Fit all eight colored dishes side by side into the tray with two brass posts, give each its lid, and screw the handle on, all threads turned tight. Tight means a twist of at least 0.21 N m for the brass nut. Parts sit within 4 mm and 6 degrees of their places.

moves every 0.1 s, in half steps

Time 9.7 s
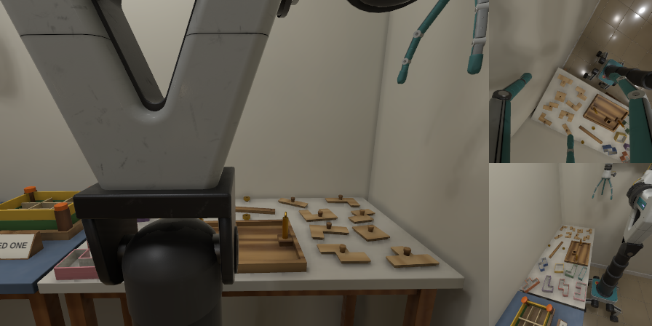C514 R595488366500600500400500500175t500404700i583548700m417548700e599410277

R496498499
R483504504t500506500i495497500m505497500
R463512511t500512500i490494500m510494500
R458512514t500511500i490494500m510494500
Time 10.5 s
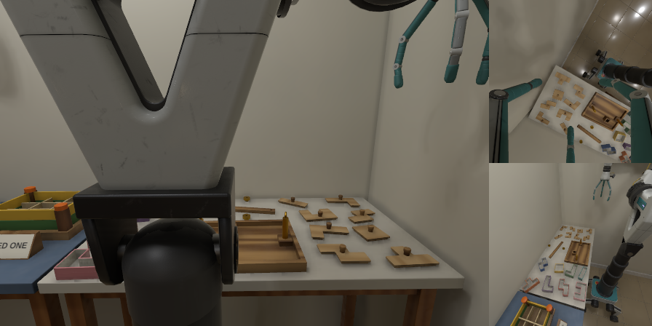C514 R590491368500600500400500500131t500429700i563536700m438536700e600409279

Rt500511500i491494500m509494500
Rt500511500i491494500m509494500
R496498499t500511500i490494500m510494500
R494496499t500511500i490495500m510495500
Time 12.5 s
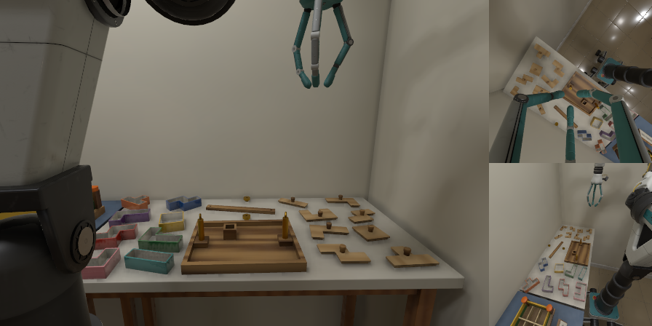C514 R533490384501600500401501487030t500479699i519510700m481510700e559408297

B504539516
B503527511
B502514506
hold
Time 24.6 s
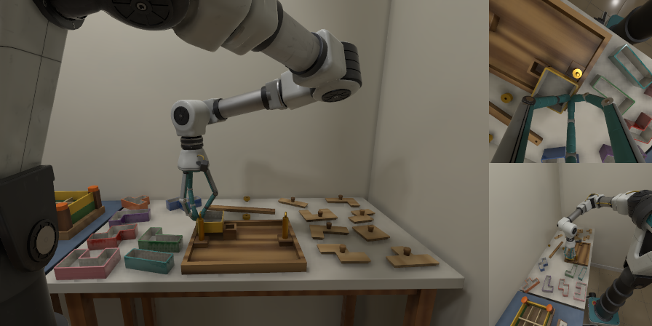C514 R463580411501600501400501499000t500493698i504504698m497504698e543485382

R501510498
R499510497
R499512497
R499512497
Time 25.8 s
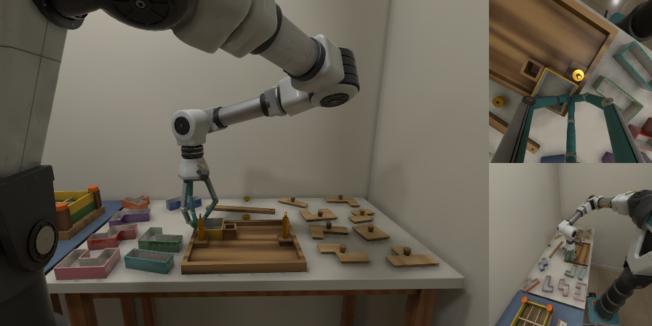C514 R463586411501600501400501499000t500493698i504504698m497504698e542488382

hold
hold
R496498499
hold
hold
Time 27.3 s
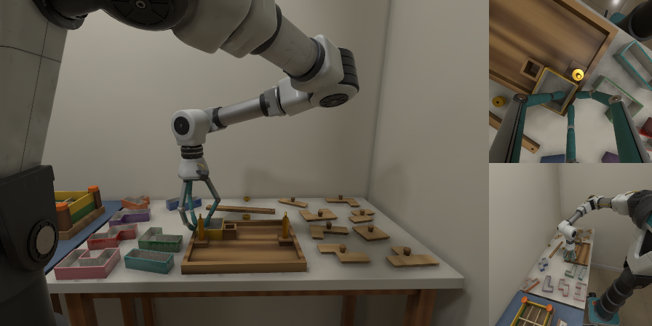C514 R463586411501600501400501499028t500479699i517511699m483511699e542488382

R499490497
R499472497
R489452496500492500500
R469438490500476500500
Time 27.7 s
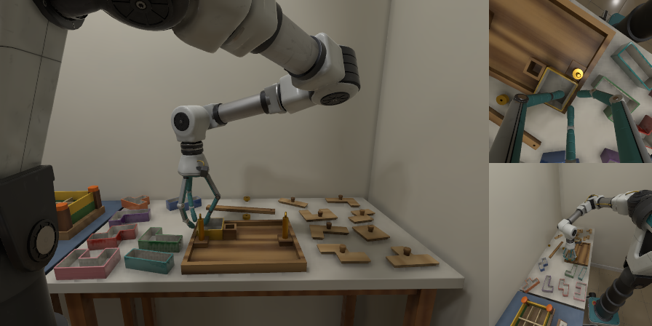C514 R463582411501600501400501498030t500479699i519511700m482511700e543486382

R440440484500452500500
R410454477500426500500
R389472471498408499500e426508570
R378486466498398499500e411510577
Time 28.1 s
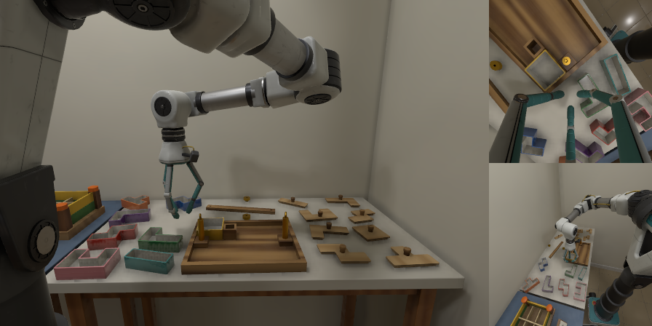C514 R452574408500600501406501466030t500479699i519511700m482511700e534487391

R375492468500394500500
R376500466500394500500
R378504466500394500500
R378510466500396500500
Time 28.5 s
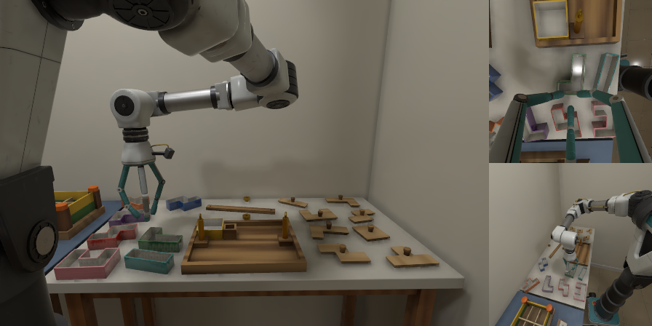C514 R427574402500600500454501411030t500479699i519511700m482511700e514489405

R384518469500400500500e387510545
R394528470500408500500e395510535
R417534477499430502500e419512521
R452536486499460502500
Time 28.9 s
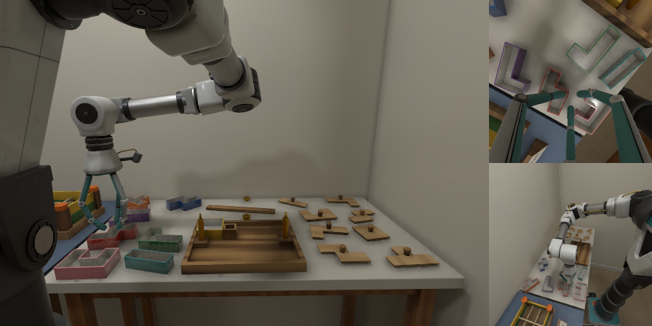C514 R407578397501600500510500400030t500479699i519511700m482511700e493491412

R483528494499484502500
R499516497
hold
hold
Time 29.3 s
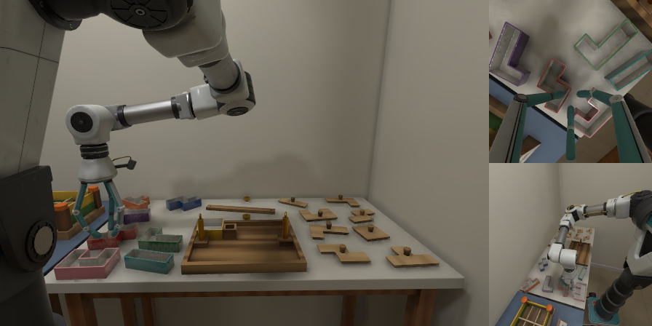C514 R405582397500600500517500401030t500479699i519511700m482511700e491493412

hold
R496514500t500502500i498498500m502498500
R494530504503500499500t500505500i495497500m505497500
R496536505t500505500i495497500m505497500
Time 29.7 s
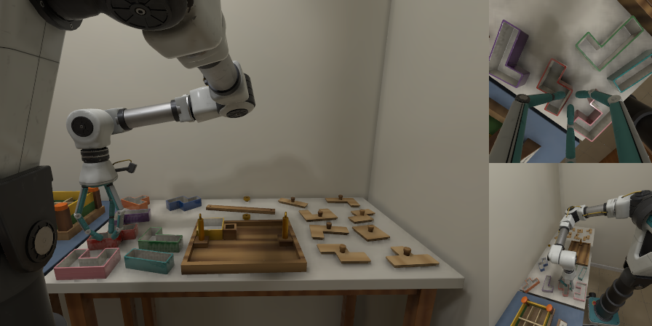C514 R405585397500600500517500401022t500482699i515509700m485509700e491495412

R497528501t500505500i495497500m505497500
Rt500505500i495497500m505497500
R499504497t500505500i495497500m505497500
Rt500505500i495497500m505497500
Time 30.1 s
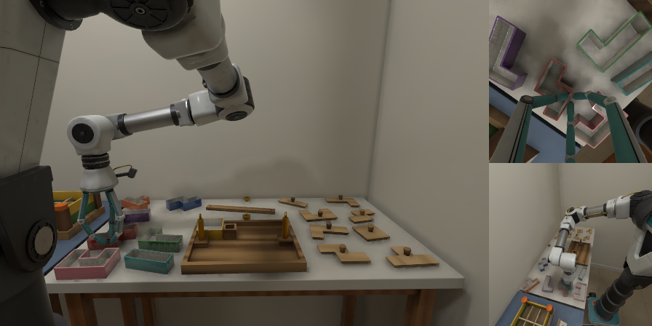C514 R405588398500600501517501401010t500488699i510506700m490506700e490496411

Rt500505500i495497499m505497499
Rt500505500i499499499m505497499
Rt500505498i493495497m507495497
Rt500516493i479487490m520487490
Rt500527487i466480481m532480481
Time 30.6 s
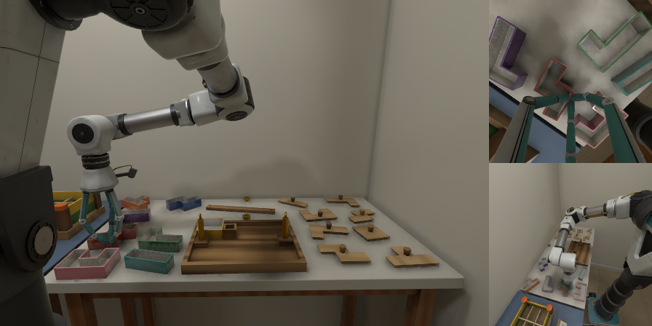C514 R405588398500600501517501401000t500492699i505504699m496504699e490496411

Rt500530485i465478478m535478478
Ri464478478m535477478
Rm536478477
R499494497
R499478497
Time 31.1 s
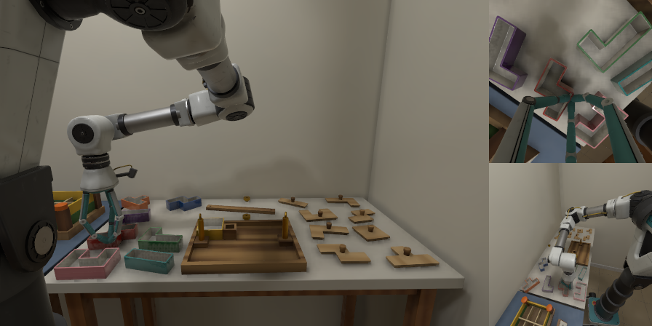C514 R405588398500600501517501401000t500494698i504504699m497504699e490496411

R503458497
R522436493500502500500
R545424487500504500500
R569420481500504500500
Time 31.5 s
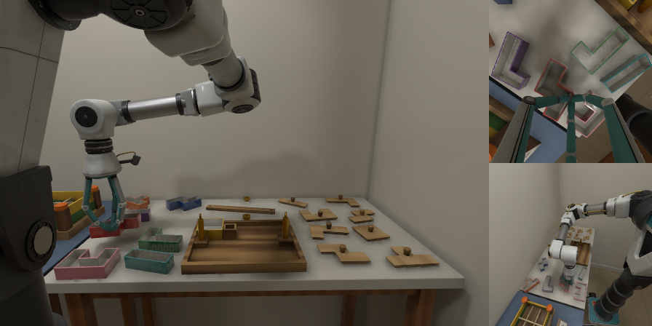C514 R410577397500600501515501401000t500494698i504504699m497504699e495492412

R585424479500506500500
R597432477500506500500e603450471
R604436475501506498500
R608440475501506498500
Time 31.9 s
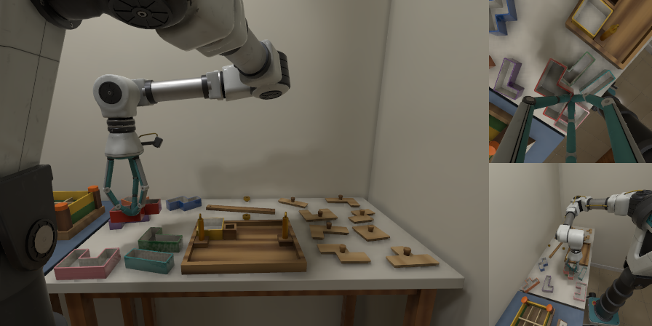C514 R426566394500600501512501401000t500494698i504504699m497504699e512483407

R609442473499506497500
R611446474498508499500
R613452472498508499500
R618468472500508500500
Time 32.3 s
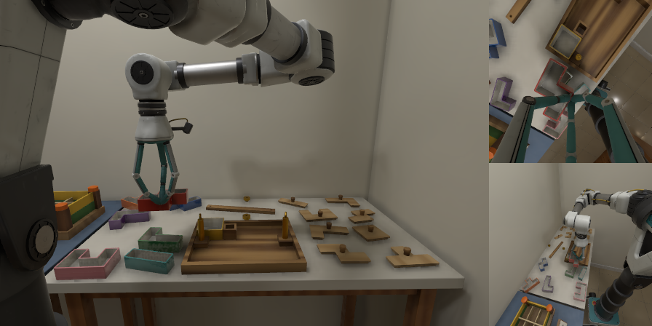C514 R449556389499600500507500400000t500494698i504504699m497504699e534476394

R622484472501508498500
R625504470501508498500
R620520471499506497500
R593544475499504497500
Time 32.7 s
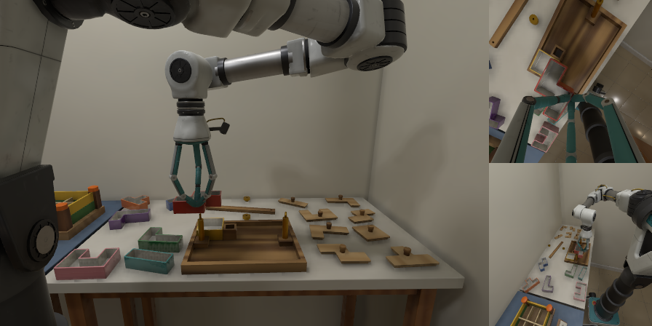C514 R472558384500600500502500400000t500494698i504504699m497504699e555471369

R560564484501504498500
R528576494
R511574498
R503560497
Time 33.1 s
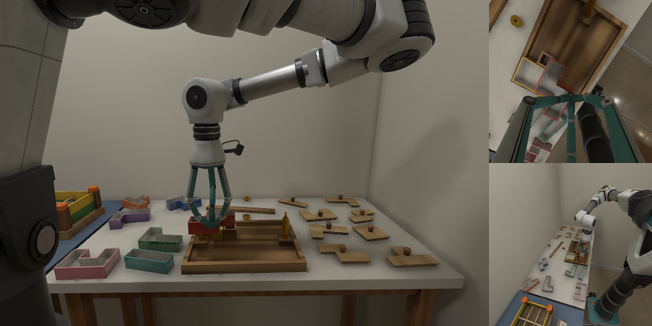C514 R478571383500600500501500400000t500494698i504504699m497504699e559472360

R500544496500500500500e503504499
R499522497e501500496
R498508499e502496494
hold
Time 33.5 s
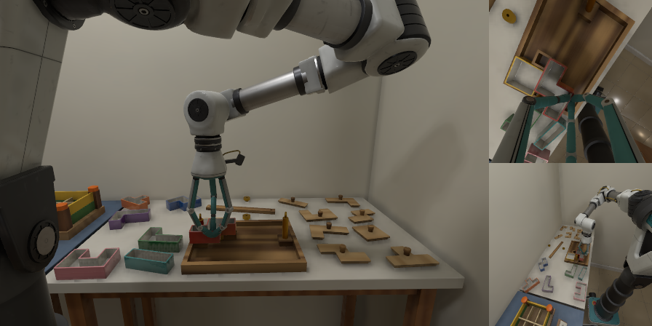C514 R478576382500600500501500400000t500494698i504504699m497504699e558474361

hold
hold
R498498499503500499500
R497500501504500500500
R497502501506500500500
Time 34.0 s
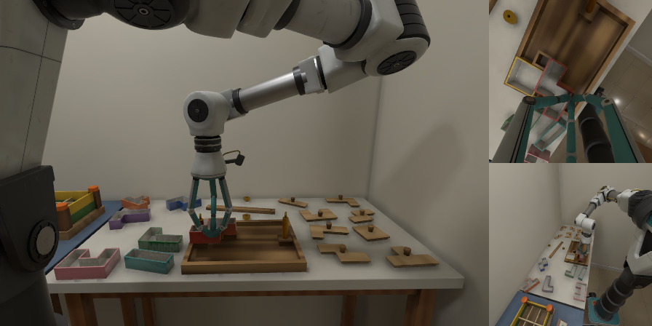C514 R478576383500600501501501400000t500494698i504504699m497504699e558474362

R498506499
R498508499
R498510499
R497510497
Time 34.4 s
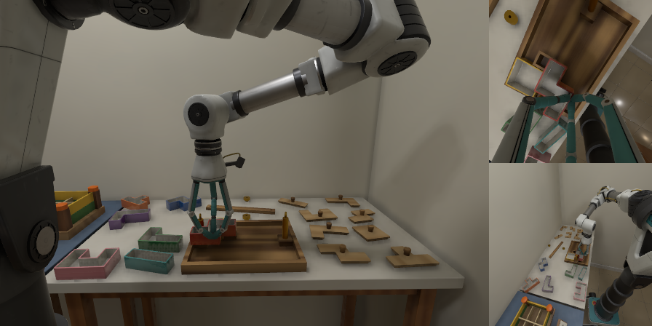C514 R478578383500600503501503400000t500494698i504504699m497504699e558474362

R499512497
R500510496
R501510498
R499510497
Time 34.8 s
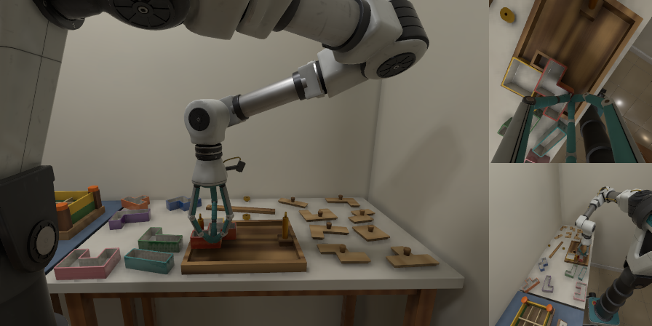C514 R478580383500600503501503400000t500494698i504504699m497504699e558475362

R499512497
R499512497
R496510499
R496510499
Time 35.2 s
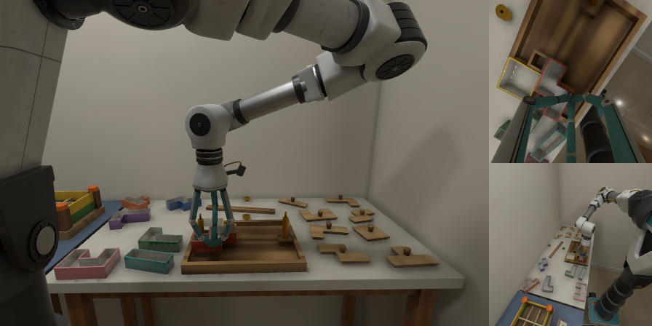C514 R478583383500600503501503400000t500494698i504504699m497504699e557476363

R494510500
R496510500
R496510499
R497510497
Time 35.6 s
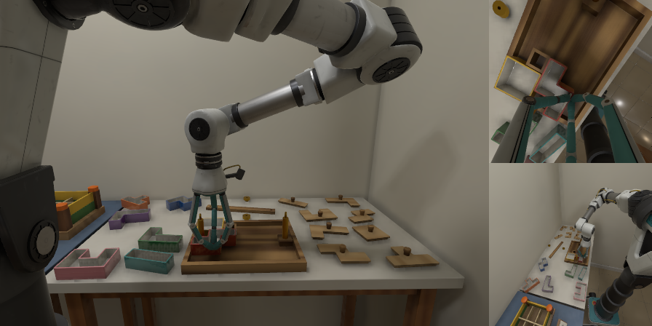C514 R478585384500600503501503400000t500494698i504504699m497504699e556477364

R497506497
hold
R499496497
hold
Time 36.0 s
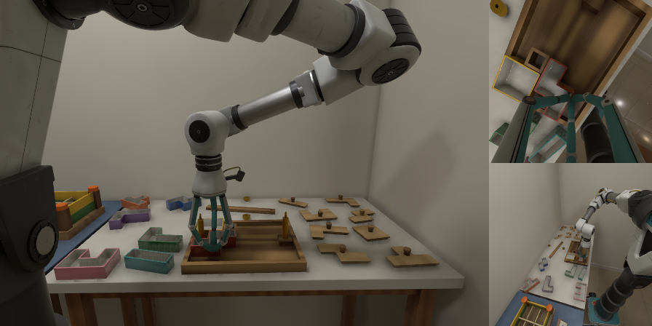C514 R478586383500600503501503400000t500494698i504504699m497504699e556477364

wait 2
R496498499
hold
Rt500520491i474484486m526484486
Rt500506498i492495497m508495497
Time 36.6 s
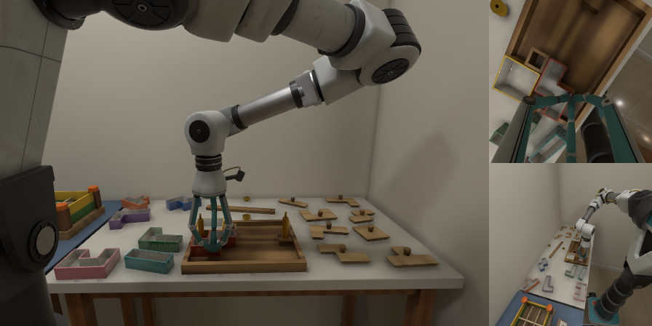C514 R478586384500600503501503400001t500492698i504504699m496505699e556477364

Rt500499500i501500500m499500500
Rt500499500i501501500m499501500
Rt500499500i501501500m499501500
Rt500499500i501500500m499500500
Rt500494500i506503500m493503500
Rt500488501i513506500m486506500
Ri512505500m488505500
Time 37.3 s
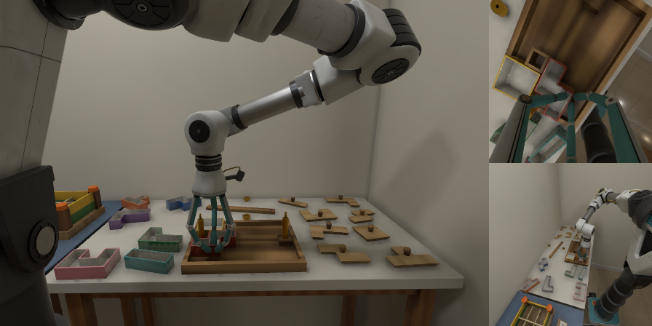C514 R478586384500600503501503400019t500484699i512509699m487509699e556477364

Ri506502500m494502500
hold
hold
R499494497
R499476497
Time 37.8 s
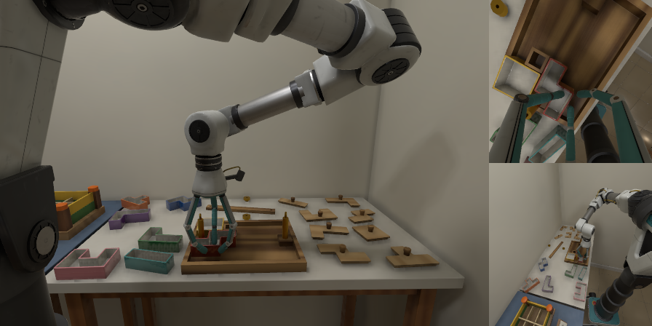C514 R478586384500600503501503400031t500479700i519511699m481511699e556477364

R496454499500502500500
R485430505500506500500
R472414511500512500500
R461406519500516500500
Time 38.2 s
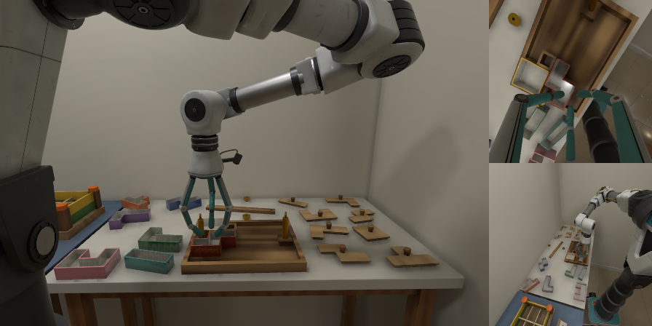C514 R475573385500600503496503400031t500479700i519511699m481511699e557475363

R450410524498520499500
R431426536498530499500
R409448547497540501500e440504597
R389474561499548502500
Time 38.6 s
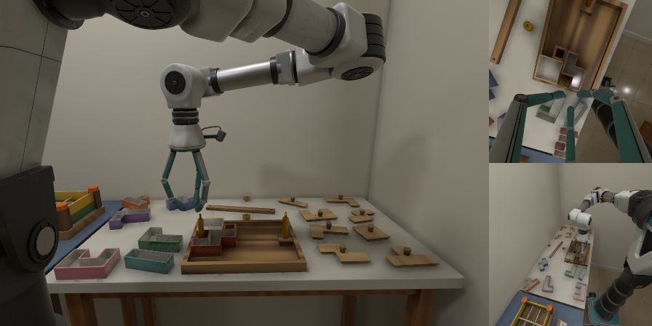C514 R462561392500600502476502403031t500479700i519511699m481511699e550475376

R381496566500552500500
R376508566500556500500
R376514566500556500500
R376518566501556503500
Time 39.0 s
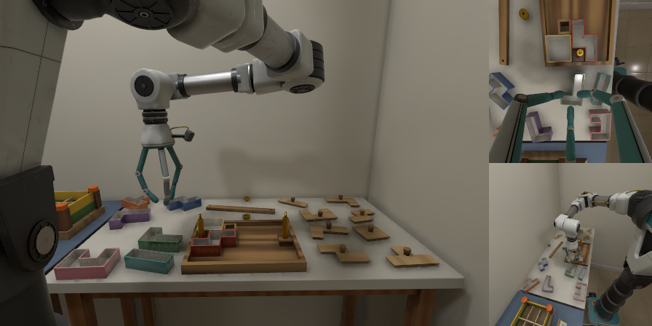C514 R440563405501600501445501417031t500479700i519511699m481511699e530480397

R377520564501556503500e392528566
R379522565501556503500
R378524567501554503500
R379528565500554500500
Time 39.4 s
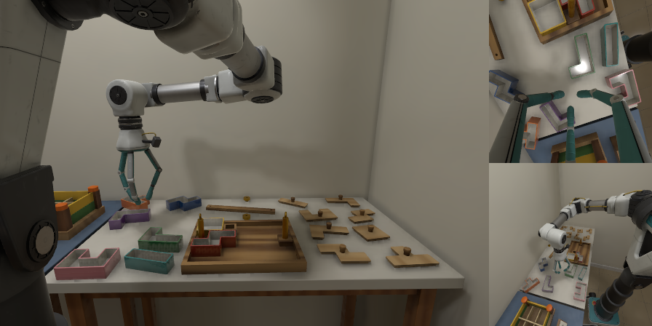C514 R418567418500600500420501440031t500479700i519511699m481511699e508486409

R381530564502554501500
R382534562502554501500
R387536562501552503500
R396542555501546503500
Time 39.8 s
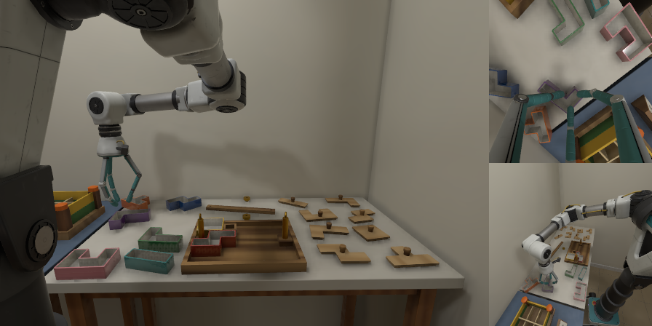C514 R400573428501600500406501467031t500479700i519511699m481511699e486491414

R414546546502538501500
R446544529502524501500
R474536512
R493524502
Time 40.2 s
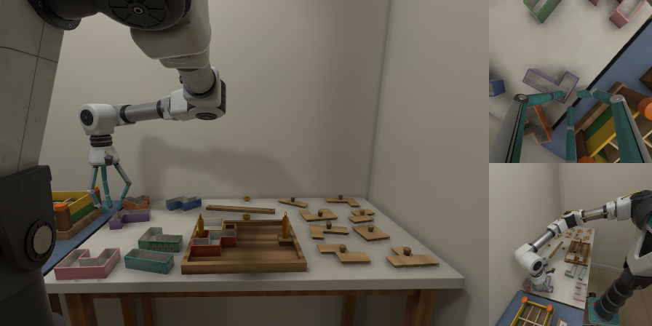C514 R388582434501600499401501484031t500479700i519511699m481511699e473496413

hold
R501500498502500501500
hold
hold
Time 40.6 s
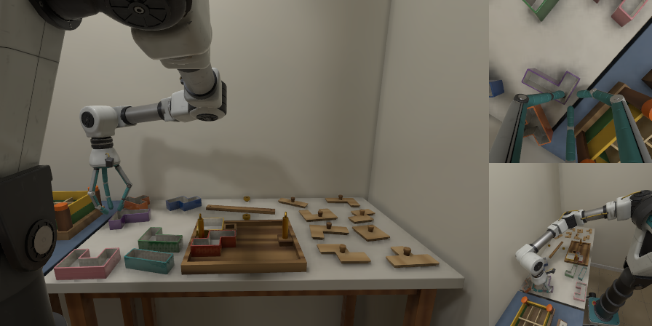C514 R388583435500600500401500484031t500479700i519511699m481511699e473497413

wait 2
R496500499t500501500
R497512497t500505500i496497500m504498500
R497526497t500505500
R498532495t500505500i496498500m504497500
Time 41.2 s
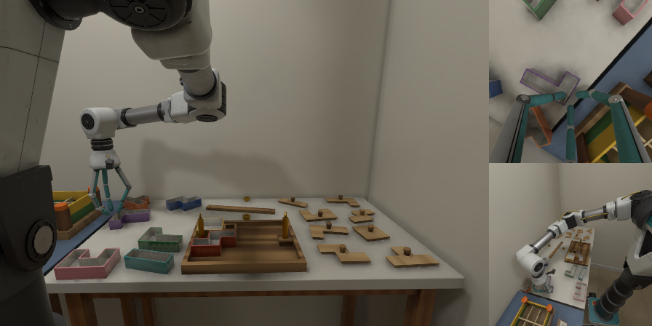C514 R388585435500600500401500484023t500483700i516509699m484510699e473498413

R499526497t500505500i496498500m504497500
R499516497t500505500i496498500m504498500
Rt500505500i496498500m504498500
Rt500505500i496498500m504498500
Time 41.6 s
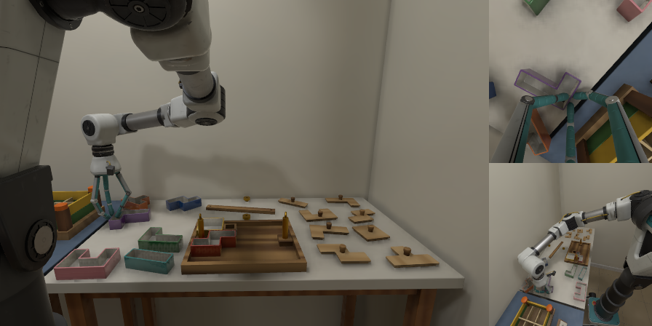C514 R388589434500600500401500484011t500490700i511507699m489507699e473500412

Rt500505500i496498500m504498500
Rt500500499i496497500m504498500
Rt500499500i501499500m504497500
Rt500502500i500499500m500499500
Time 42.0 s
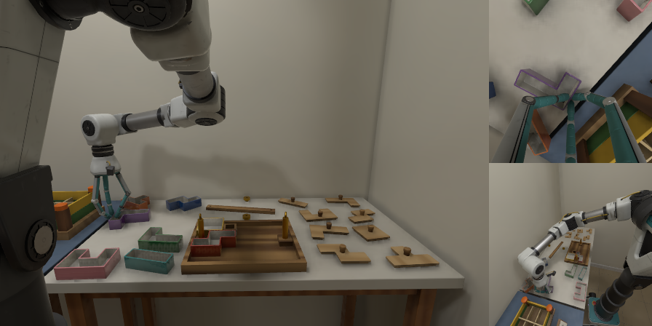C514 R388589434500600500401500484006t500490700i508505700m493505700e473500412

Rt500514495i486492494m512492494
Rt500525489i472483485m527484485
Rt500532484i465478478m536478477
Rt500530485i467478479m534478478
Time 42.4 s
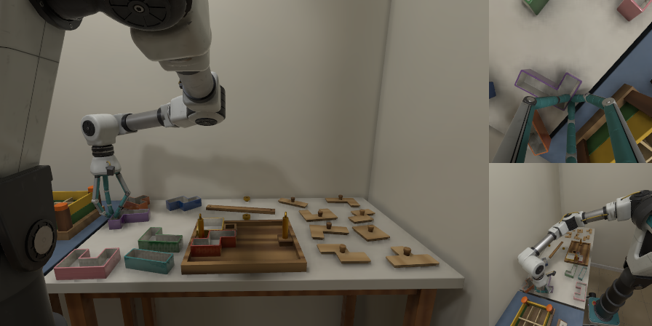C514 R388589435500600500401500484000t500494699i504505698m496505698e473500412

R499494497i468477480m534478479
R501478496500498500500t500529486i467478479
R509458493500490500500
R536442477500468500500
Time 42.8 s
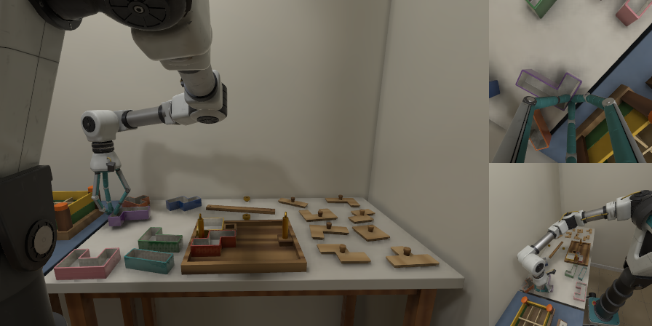C514 R389586434500600500402500482000t500494698i503505698m496505698e474498412

R568436462500442500500
R595438448501424498500
R605442444501414498500e612454493
R608448441499410497500e612452487
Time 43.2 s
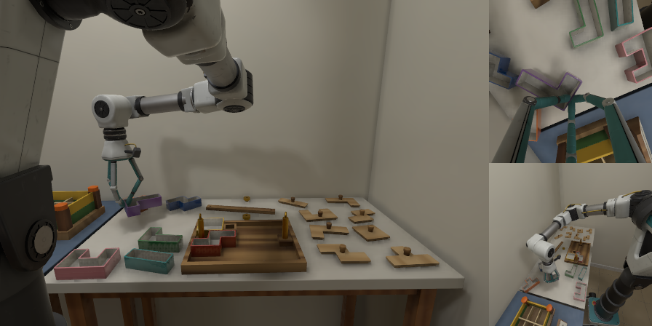C514 R403575427500600501417500444000t500494698i503505698m496505698e491491413

R608450441499408497500e613452479
R611454439499408497500e612454470
R611456439499408497500
R611458439499406497500
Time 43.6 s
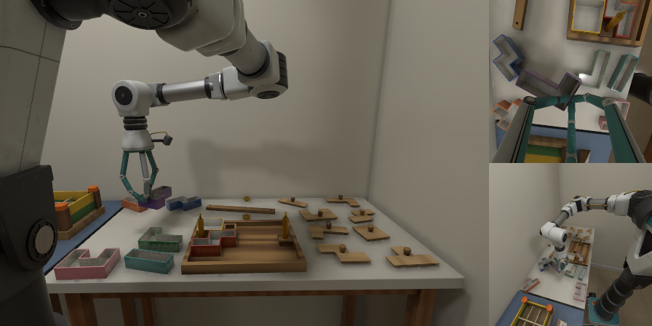C514 R426566415500600501468501405000t500494698i503505698m496505698e511483408

R611458439499404497500
R612460438499404497500
R613462438499404497500
R614464436498404499500
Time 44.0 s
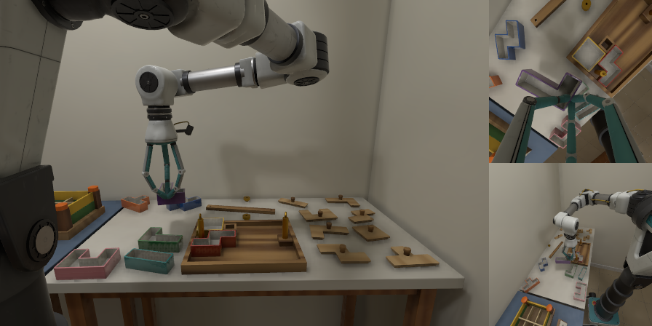C514 R447559404500600501528501404000t500494698i503505698m496505698e532476396

R614466436498402499500
R616474437499402497500
R616486437501402498500
R611504439501404498500
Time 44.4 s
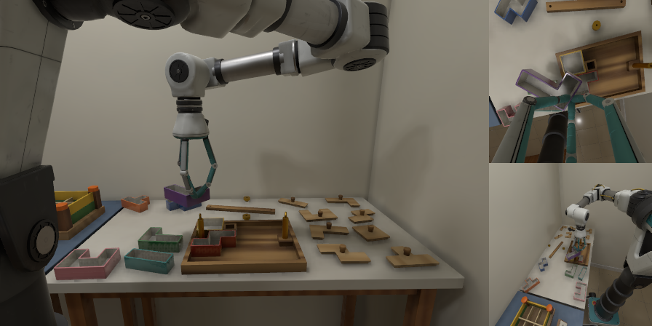C514 R469556393500600501578500437000t500494698i503505698m496505698e551470375

R604524441498408499500
R593546448498418499500
R582564454498428499500
R570572462501440498500
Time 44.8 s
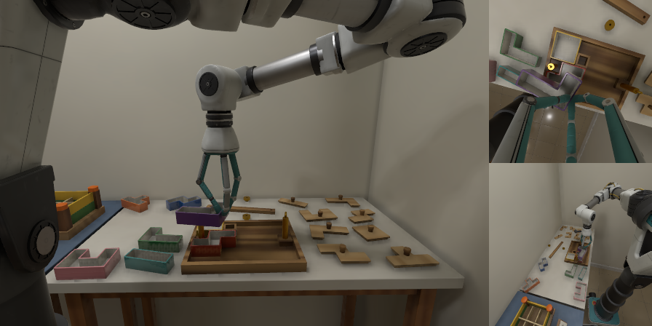C514 R486565384500600500598500482000t500494698i503505698m496505698e562468351

R557568468501450498500
R536556477500466500500
R518542487500482500500
R504524495
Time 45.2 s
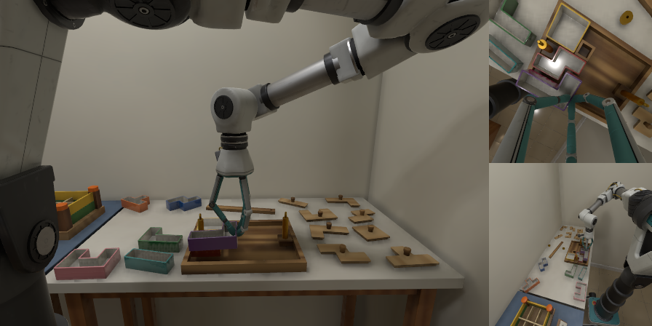C514 R493575381500600500600500501000t500494698i503505698m496505698e564467344

hold
hold
hold
hold
